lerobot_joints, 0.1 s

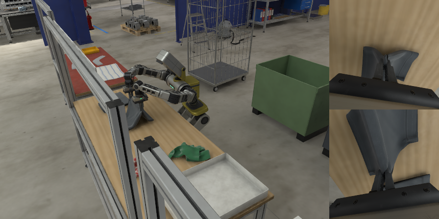R joints 112 12 -91 70 -71 101 -34, 481 -28 951, 0 0 -100, 100 8 0, 7. L joints 118 38 -98 88 -68 101 -35, 462 181 951, 0 0 -100, 100 8 0, 7. Torso joints 232. Base. Camera 926 1888 1977, -31 -80 -51, -92 39 -6
{"right_j1.pos": 112.4, "right_j2.pos": 11.6, "right_j3.pos": -90.5, "right_j4.pos": 69.7, "right_j5.pos": -70.6, "right_j6.pos": 101.2, "right_j7.pos": -34.4, "right_grip.pos": 6, "left_j1.pos": 118.0, "left_j2.pos": 37.5, "left_j3.pos": -97.5, "left_j4.pos": 87.9, "left_j5.pos": -68.0, "left_j6.pos": 100.7, "left_j7.pos": -34.6, "left_grip.pos": 7, "t1.pos": 231.7, "forward.pos": 0.0, "left.pos": 0.0, "turn_left.pos": 0.0}

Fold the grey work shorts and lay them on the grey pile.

{"right_j1.pos": 114.1, "right_j2.pos": 10.5, "right_j3.pos": -89.6, "right_j4.pos": 66.7, "right_j5.pos": -69.7, "right_j6.pos": 103.6, "right_j7.pos": -35.6, "right_grip.pos": 5, "left_j1.pos": 119.7, "left_j2.pos": 36.3, "left_j3.pos": -96.5, "left_j4.pos": 85.5, "left_j5.pos": -67.2, "left_j6.pos": 103.2, "left_j7.pos": -35.5, "left_grip.pos": 5, "t1.pos": 231.8, "forward.pos": -0.2, "left.pos": 0.0, "turn_left.pos": 0.0}
